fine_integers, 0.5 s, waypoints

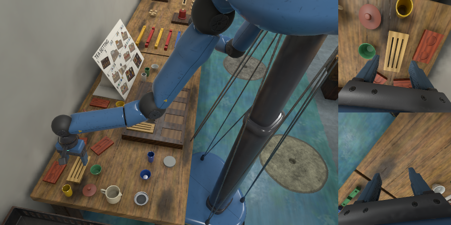R 508 -301 117, 0 0 -100, 0 100 0, 64. L 345 597 81, 0 0 -100, 81 59 0, 70. Base. Camera -265 762 985, 44 -52 -73, -71 -70 8
50841,-30104,11694,67,-31379,-65,6407,34485,59707,8144,14296,27974,60,7004,0,0,0

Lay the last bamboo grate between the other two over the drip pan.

50851,-30090,11696,67,-31379,-61,6407,34674,59611,2199,14296,27973,61,7004,8,-1,0
